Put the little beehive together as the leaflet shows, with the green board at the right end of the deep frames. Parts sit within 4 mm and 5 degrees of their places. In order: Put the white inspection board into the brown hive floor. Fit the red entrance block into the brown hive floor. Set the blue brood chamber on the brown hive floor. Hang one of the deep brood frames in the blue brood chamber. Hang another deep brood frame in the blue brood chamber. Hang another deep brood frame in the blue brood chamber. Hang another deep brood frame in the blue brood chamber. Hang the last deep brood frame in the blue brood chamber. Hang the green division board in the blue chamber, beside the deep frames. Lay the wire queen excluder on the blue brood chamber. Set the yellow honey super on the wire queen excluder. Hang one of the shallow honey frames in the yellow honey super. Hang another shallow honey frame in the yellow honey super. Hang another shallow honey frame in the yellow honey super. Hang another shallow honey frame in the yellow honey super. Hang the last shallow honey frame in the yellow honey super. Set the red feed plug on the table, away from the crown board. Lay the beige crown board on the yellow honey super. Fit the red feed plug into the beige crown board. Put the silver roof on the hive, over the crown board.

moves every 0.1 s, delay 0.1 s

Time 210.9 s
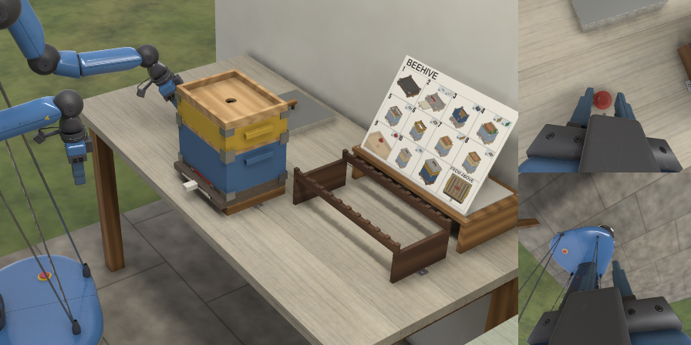C533 R381809723501600500531499405028e304758702 L445826854550586503507500400039e340766826

L499512499
L498523498
L499526498
L500523499
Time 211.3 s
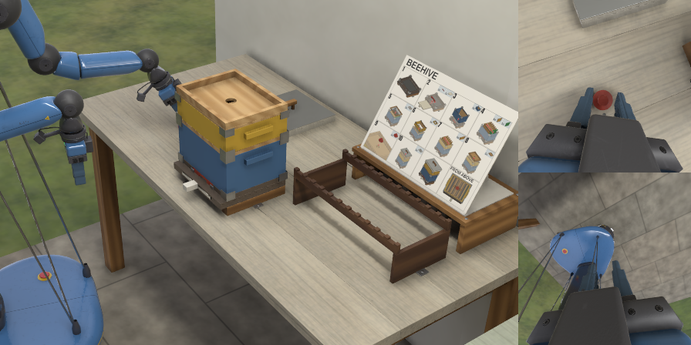C533 R381809723501600500531499405028e304758702 L444831853550586503507500400039e340766826

L500514499
hold
hold
L499499500500500500460
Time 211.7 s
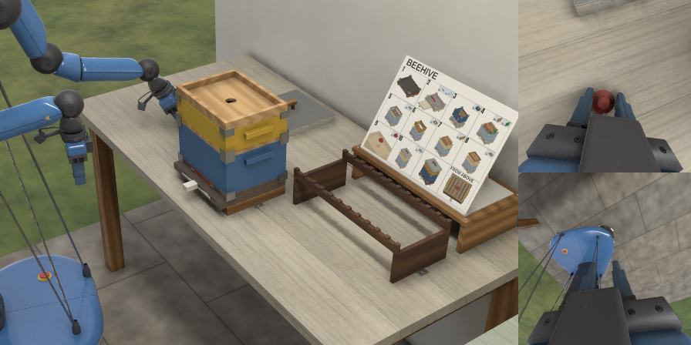C533 R381809723501600500531499405028e304758702 L444838853550586503507500400039e342766826

hold
hold
hold
hold
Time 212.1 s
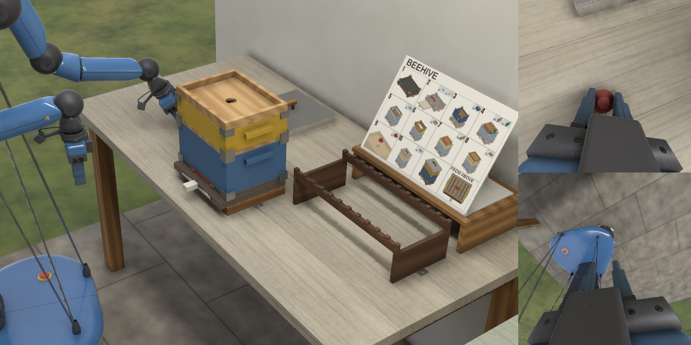C533 R381809723501600500531499405028e304758702 L444838853550586503507500400026e342766826

hold
L500498500
L500489500
L500478499
